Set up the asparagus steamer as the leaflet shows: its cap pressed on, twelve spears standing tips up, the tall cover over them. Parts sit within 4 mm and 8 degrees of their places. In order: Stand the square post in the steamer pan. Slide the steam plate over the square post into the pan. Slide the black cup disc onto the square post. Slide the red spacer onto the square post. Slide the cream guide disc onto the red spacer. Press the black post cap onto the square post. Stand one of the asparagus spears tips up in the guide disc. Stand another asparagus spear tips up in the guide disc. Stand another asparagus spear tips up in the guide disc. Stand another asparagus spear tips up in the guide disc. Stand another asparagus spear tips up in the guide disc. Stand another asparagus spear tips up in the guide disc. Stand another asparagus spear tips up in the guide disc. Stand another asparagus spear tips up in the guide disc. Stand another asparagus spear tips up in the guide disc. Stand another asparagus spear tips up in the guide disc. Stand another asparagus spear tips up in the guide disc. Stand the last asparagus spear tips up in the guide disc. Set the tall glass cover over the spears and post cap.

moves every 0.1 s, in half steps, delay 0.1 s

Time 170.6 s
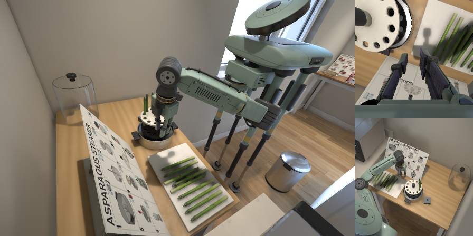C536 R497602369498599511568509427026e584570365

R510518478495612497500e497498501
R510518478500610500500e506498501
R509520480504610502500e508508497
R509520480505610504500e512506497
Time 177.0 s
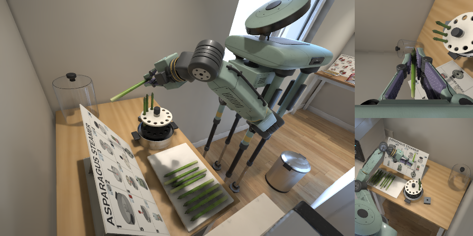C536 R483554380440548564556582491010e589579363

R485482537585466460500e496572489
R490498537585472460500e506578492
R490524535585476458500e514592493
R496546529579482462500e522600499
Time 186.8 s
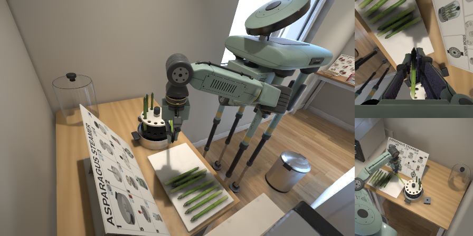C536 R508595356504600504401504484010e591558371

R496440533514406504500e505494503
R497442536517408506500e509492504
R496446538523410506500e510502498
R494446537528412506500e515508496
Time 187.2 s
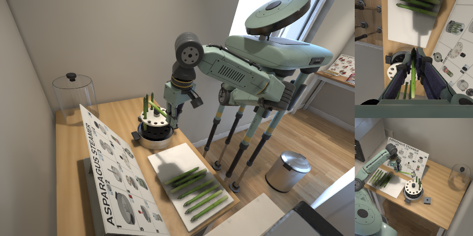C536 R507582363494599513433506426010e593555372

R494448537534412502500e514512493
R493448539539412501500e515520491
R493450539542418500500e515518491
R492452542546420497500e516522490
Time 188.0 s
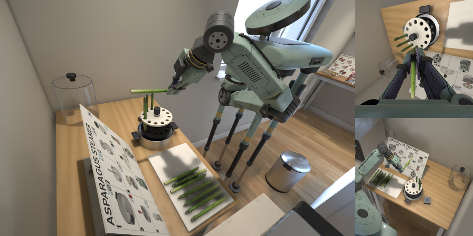C536 R504561381463582543541556428010e599562369

R487460547563430478500e507540485
R486464549564436476500e503546484
R486468551569440474500e503550484
R486472551572444472500e509548486
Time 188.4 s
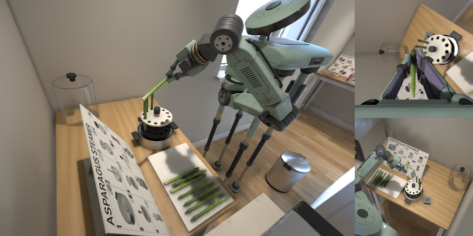C536 R501553391449566556574567488010e601570366

R484478550575448471500e504550486
R482484553579452468500e500564485
R479494556580460471500e509574486
R477508555579468477500e519570491
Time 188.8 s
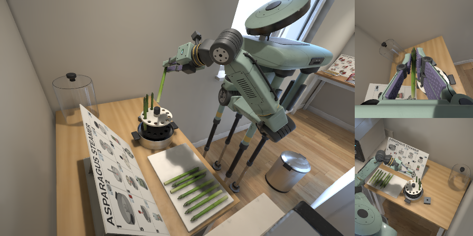C536 R498548402439545566579539547010e602581363

R478530554576476484500
R478554547570484492500
R482578534549492503500
R487590523529498509500
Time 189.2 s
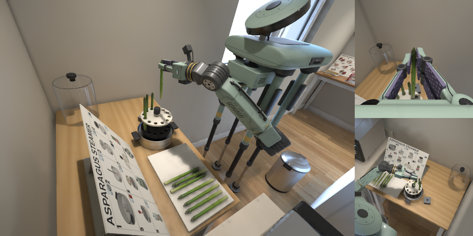C536 R493556413431515571572501569010e606598362

R495580511512500508500e514584513
R497560505
R499532502500500500500
R500512500
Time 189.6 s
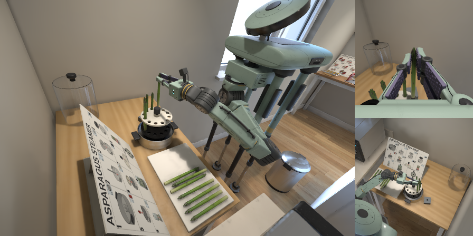C536 R492571415431505572572498569010e609617364

hold
hold
R499512497498500499500
R498528495
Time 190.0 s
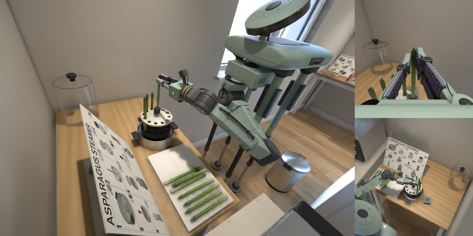C536 R492572415431506572572498569010e610618365

R500544496
R501556498
R503562499
R503562499e516540518
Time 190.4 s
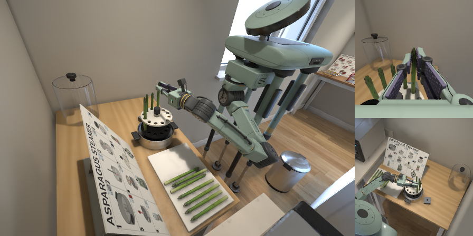C536 R492582414431506572572498570010e611624366

R501554498e513530515
R500542500
R500522500
hold
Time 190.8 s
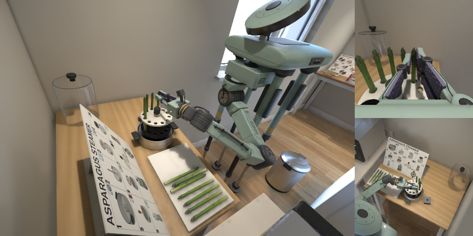C536 R492592414431506572572498569010e613632370

R500500500
hold
R500500500500500500508
hold
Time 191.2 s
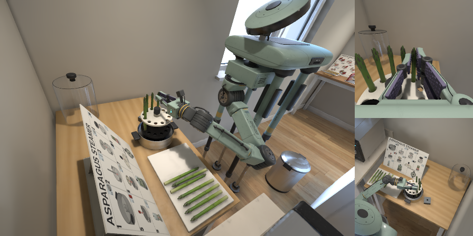C536 R492592414431506572572498569010e614632370

hold
hold
R503500497
R516498483
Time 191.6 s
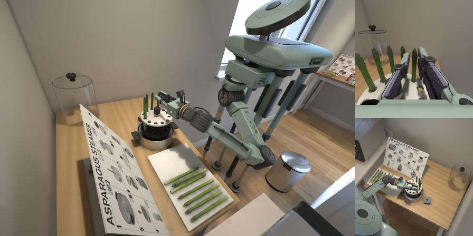C536 R492592414431506572572498569018e614632370

R532498464496500500508
R548502443479502502500
R558508432463504505500e537472501
R554512430444508507500
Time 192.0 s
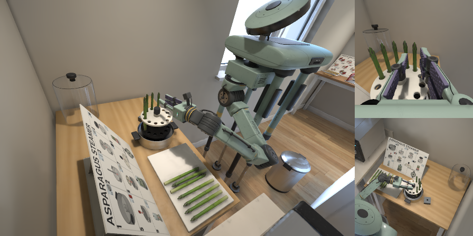C536 R500592405431512571572505569026e618632372

R551516433430512508500
R544520439424518507500
R542522438422524506500
R542524438423530504500e499432484
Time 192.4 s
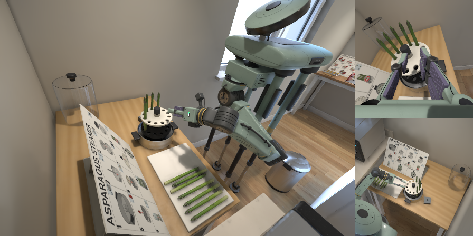C536 R510596391436542564577540550026e622622370

R541526440425534501500
R541528440428538498500
R539530439429542496500
R538534441433546493500e494452493
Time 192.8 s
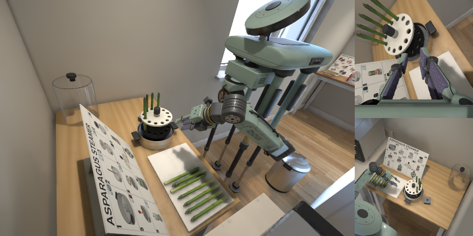C536 R519602378450572548583555503026e622611367

R538536442436550490500e505434498
R538536442440552486500e517410506
R537540444442554482500e523398513
R537546449446554479500e516416514
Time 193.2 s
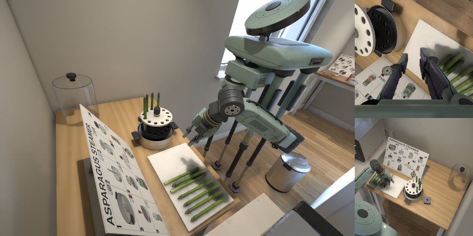C536 R527609366470592526578539451026e623597367

R536552451449556477500e515428516
R531564457460548477500e508458510
R525572465472536480500e505488504
R516568479484520488500e504512500
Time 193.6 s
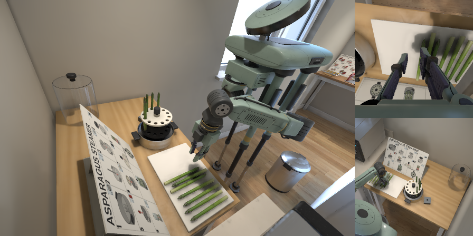C536 R534622357491600501556506418026e626583370

R506554492494508495500e507518499
R500528500
hold
R500500500
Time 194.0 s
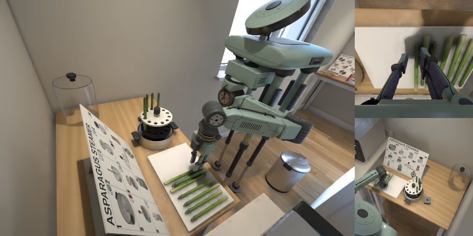C536 R536631355495600497551500414026e627586369

R500500500
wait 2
R499514502
R499526502
R499524502
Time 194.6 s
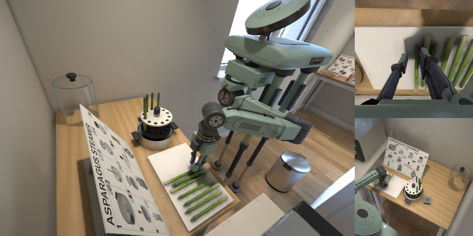C536 R536633355495600497551500414026e627586369

R499514502
R497506507
R492504512
R492502512
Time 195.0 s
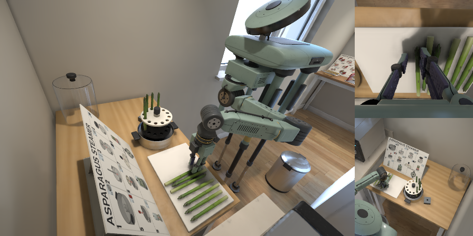C536 R535635356495600497551500414026e627588369

R497500507500500500500
R500498500
R503498493
R503504495
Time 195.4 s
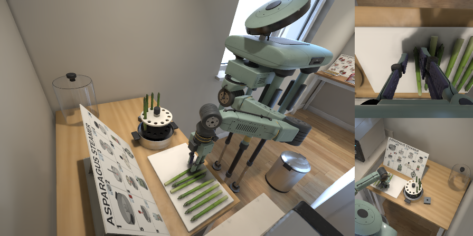C536 R534635357495600497552500414026e626588369

R501510498
R500508500
R500504500500500500482
hold
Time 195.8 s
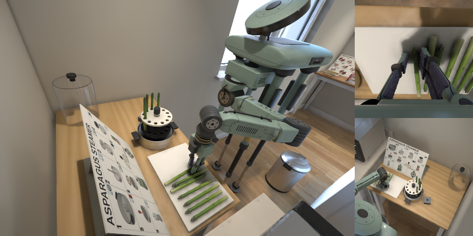C536 R535636356495600497552500414026e626589369

R500502500
hold
hold
hold
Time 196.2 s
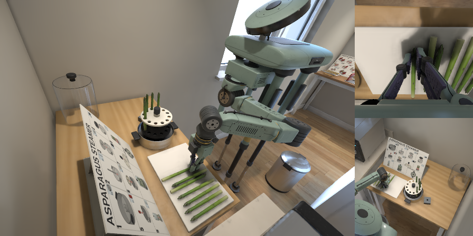C536 R535637356495600497552500414011e627589369

hold
R500500500500500500497
hold
hold
R500476500
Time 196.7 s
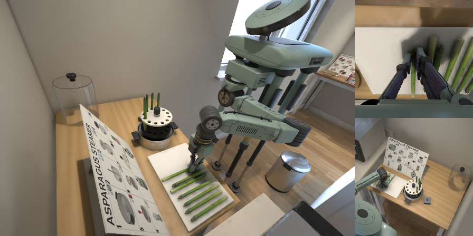C536 R535637356495600497552500414010e627589369

R497448503502498501500e497468503
R486420507506488505500
R474408514516478512500
R465408519528464520500
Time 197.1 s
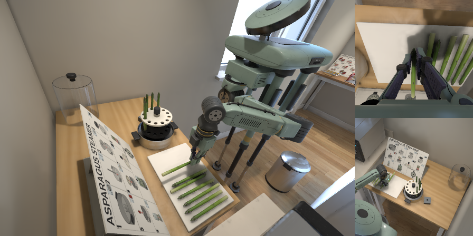C536 R533625357492600500556504417010e625584369

R460418524538454522500e492490498
R456424524545448523500
R455430526548448520500
R453430527554446516500
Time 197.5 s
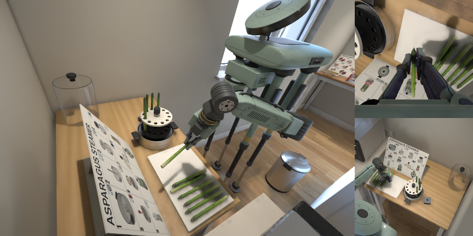C536 R524607362473594521577534445010e623582368

R452432528558450513500e491506496
R451434530559452510500
R451434530560456508500
R450436532564460505500
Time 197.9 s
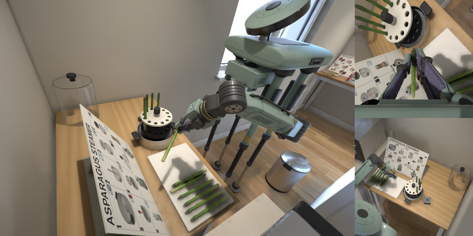C536 R514593368454577544585553495010e620583367

R450438532565464503500
R447438533568466500500e475544486
R447438533572470498500e464574481
R447442535574474497500e446602479
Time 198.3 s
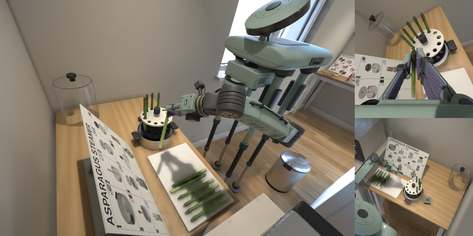C536 R503579375440551561579545541010e617588365

R448446537573480494500e440600486
R447454539570486492500e435594492
R445454538562490494500
R451478535548494496500
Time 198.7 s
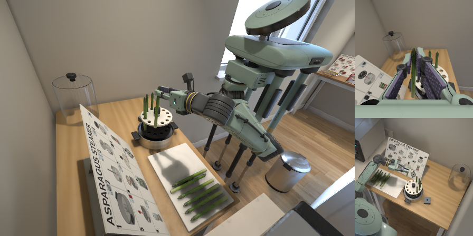C536 R492568383432520571574513566010e605607362

R461502528531496499500
R476526518515498500500
R490536508506500501500
R498528504
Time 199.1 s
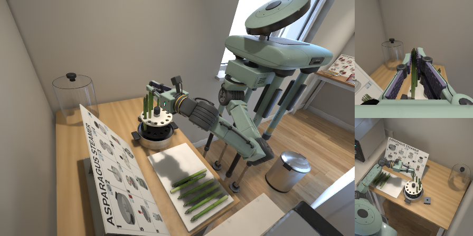C536 R485569388431507572572498569010e599615362

R500512500
hold
hold
R499512497498498499500
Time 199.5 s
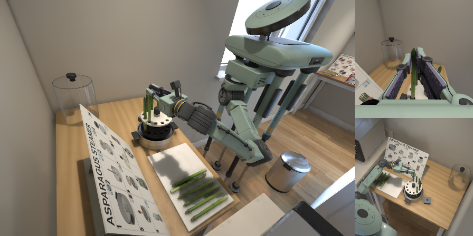C536 R485571388431506572572498569010e600618363

R500528496
R499544497
R501556498
R500562500e512536512
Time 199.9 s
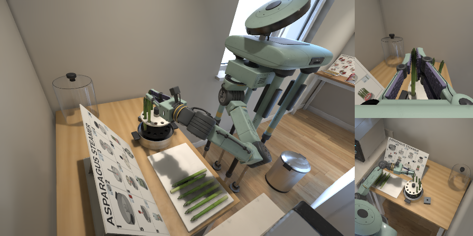C536 R485578387431507572572498570010e601622364

R500564500e512536512
R500552500e508530510
R500538500e505522509
R500520500
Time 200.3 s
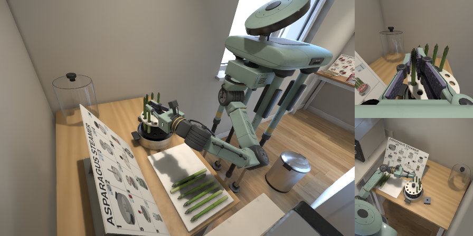C536 R485590387430506572572498570010e603629367

R500508500
hold
hold
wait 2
R500500500500500500508
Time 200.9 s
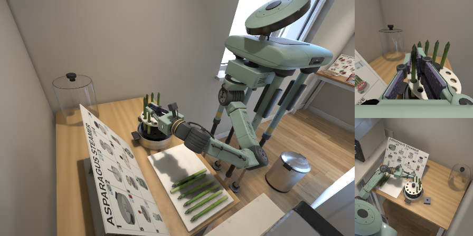C536 R485592387431507572572498570010e603631367

hold
hold
hold
R509500491
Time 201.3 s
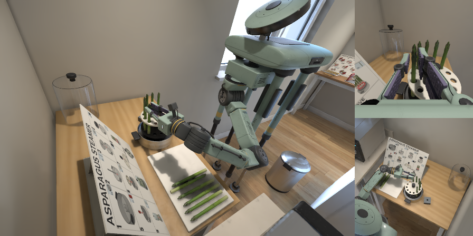C536 R485592387431507572572498570018e603631367

R522500477
R530504459493500492508
R531516448482502481500
R528526445470502471500e513418477
